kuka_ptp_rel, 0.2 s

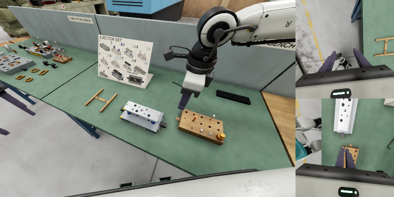R joints 125 44 -113 120 -67 81 10, 371 -174 181, 0 0 -100, 86 -51 0, 7. L joints 85 83 -71 108 94 -104 85, 377 441 171, 0 0 -100, 87 -50 0, 72. Torso joints 330. Base. Head -7 49. Camera 148 -9 496, 65 -8 -75, -12 -99 0

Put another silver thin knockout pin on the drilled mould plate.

R: PTP_REL {A1 -2.26, A2 -9.11, A3 1.61, A4 -7.47, A5 1.47, A6 -1.22, A7 1.28}
R: GRIP(0.1)
L: PTP_REL {A1 -0.08, A2 -0.01, A3 -0.05, A4 -0.01, A5 -0.05, A6 0.10, A7 -0.01}
